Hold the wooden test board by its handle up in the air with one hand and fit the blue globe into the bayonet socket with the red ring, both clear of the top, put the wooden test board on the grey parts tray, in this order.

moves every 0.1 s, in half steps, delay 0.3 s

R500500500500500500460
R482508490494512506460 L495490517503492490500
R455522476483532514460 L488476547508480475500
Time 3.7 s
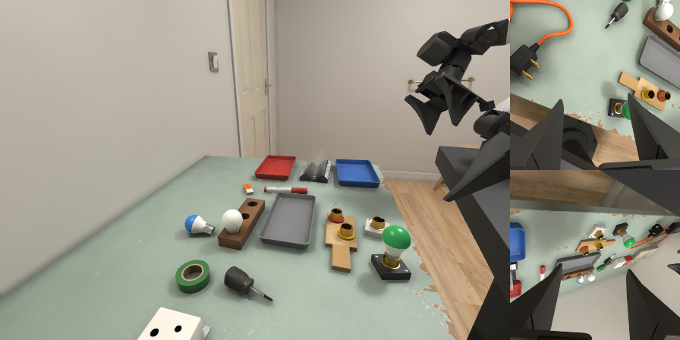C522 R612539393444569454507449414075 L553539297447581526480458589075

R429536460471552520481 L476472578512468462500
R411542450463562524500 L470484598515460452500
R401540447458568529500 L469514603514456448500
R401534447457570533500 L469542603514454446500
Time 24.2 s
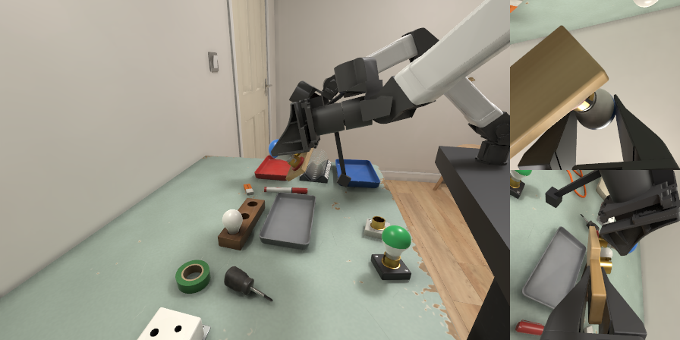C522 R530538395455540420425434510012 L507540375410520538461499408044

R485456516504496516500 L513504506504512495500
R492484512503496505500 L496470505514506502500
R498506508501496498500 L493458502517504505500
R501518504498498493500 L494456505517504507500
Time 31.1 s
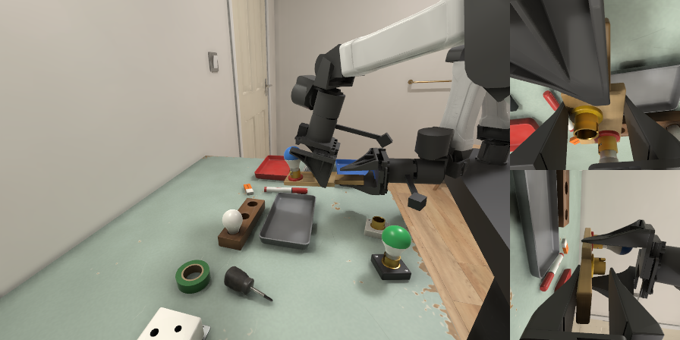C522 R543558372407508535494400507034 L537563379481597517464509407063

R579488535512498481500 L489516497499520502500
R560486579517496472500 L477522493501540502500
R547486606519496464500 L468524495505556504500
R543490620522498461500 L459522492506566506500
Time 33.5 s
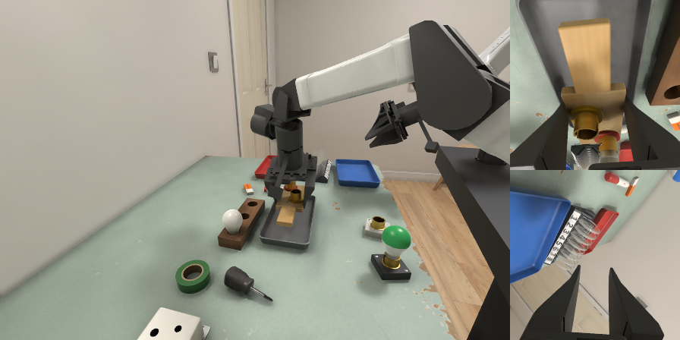C522 R577552417421548539441424473034 L515579373510593536404500527063

L495528503
L496520501
hold
hold
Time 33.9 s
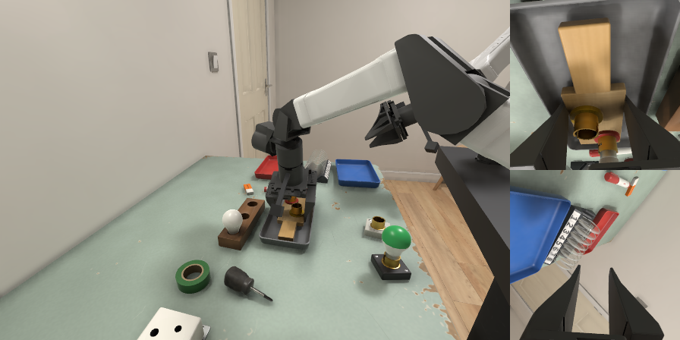C522 R577552417421548539441424473034 L515586373510593536404500527063

L498518501502500499510
hold
hold
hold
hold
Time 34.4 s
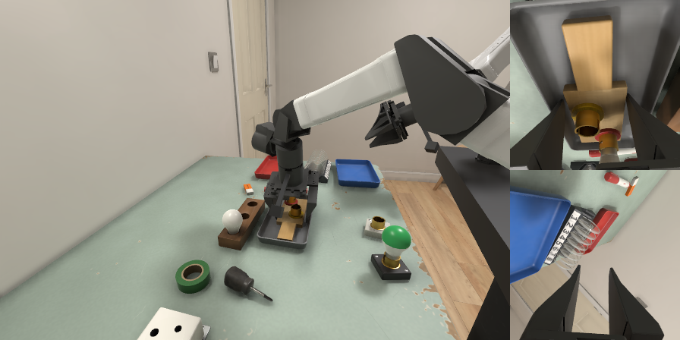C522 R577552417421548539441424473034 L515586373510593536404500527073

hold
L494464492502500501500
L491414483506496502500
L493382460515484500500
L496366444525470501500
L503370428534458500500
L506384425539452501500
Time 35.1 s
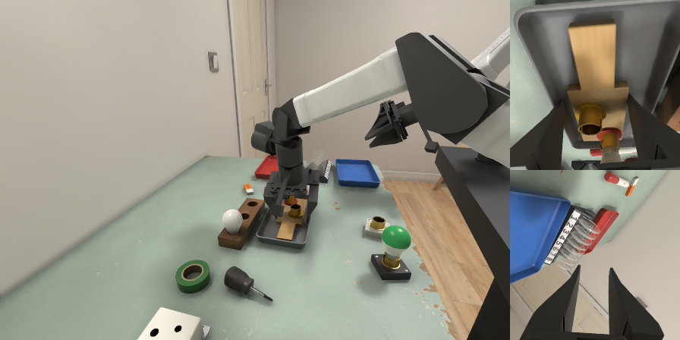C522 R577552417421548539441424473034 L515581370511593536403502525073

L513412431534458498500
L517444445526468495500
L512474468516480496500
hold
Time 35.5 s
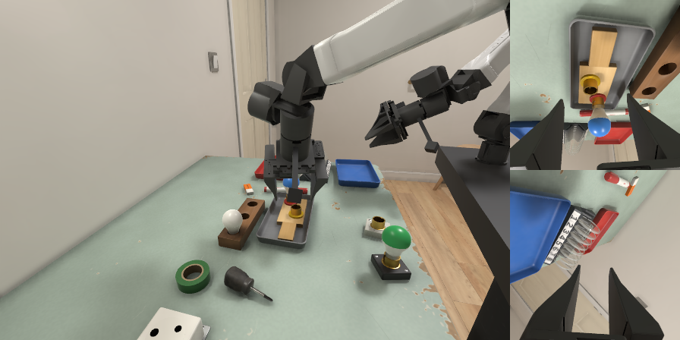C522 R577552417421548539441424473034 L515559357498583555400498499073

L501490496
L500486500504500501500
hold
hold
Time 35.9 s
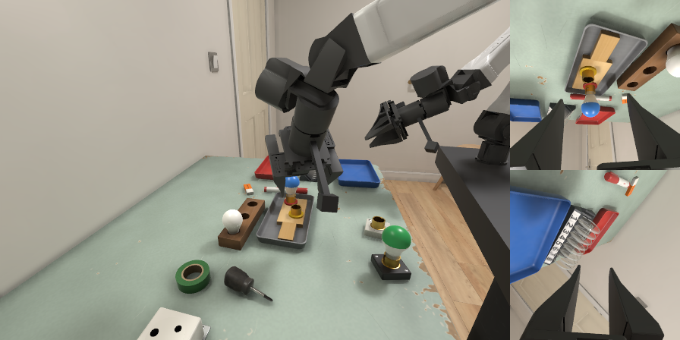C522 R577552417421548539441424473034 L517555351493579560401501487073

hold
hold
hold
hold
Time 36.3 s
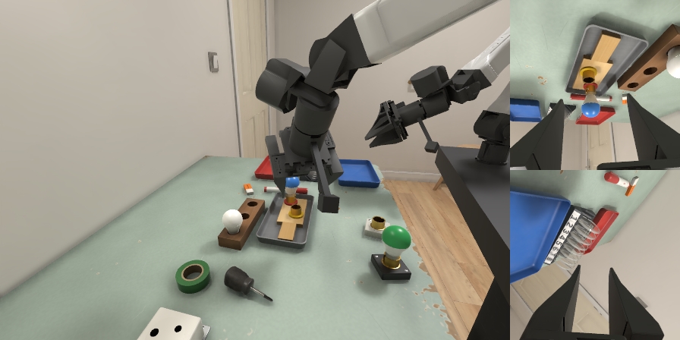C522 R577552417421548539441424473034 L517555351493579560401501488073

hold
hold
hold
hold
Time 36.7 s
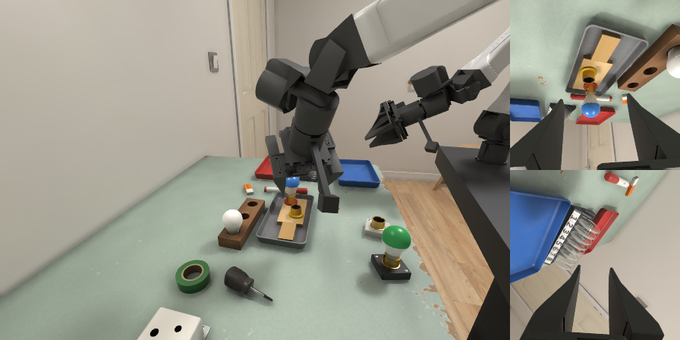C522 R577552417421548539441424473034 L517555351493579560401501487073

done
